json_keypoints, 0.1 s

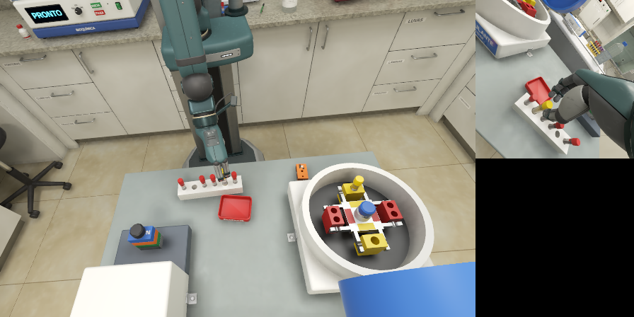R 511 30 113, 0 -2 -100, 100 7 0, 27, tips 15 26 124, 24 68 125, 7 67 125. Base. Camera 900 64 669, -60 2 -80, 15 99 -8
{"arm": {"points": [511.1, 33.1, 233.4, 488.2, 28.6, 113.4, 534.7, 31.8, 113.4], "thumb": [15.1, 26.1, 124.4], "index": [23.7, 68.0, 125.2], "middle": [6.8, 67.5, 125.3]}, "base": [0.0, 0.0, 0.000]}

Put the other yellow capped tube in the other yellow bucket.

{"arm": {"points": [511.2, 33.2, 225.3, 492.9, 29.0, 105.3, 530.1, 31.5, 105.3], "thumb": [15.0, 31.0, 124.5], "index": [23.7, 63.6, 125.5], "middle": [6.8, 63.4, 125.5]}, "base": [-0.1, 0.0, 0.000]}
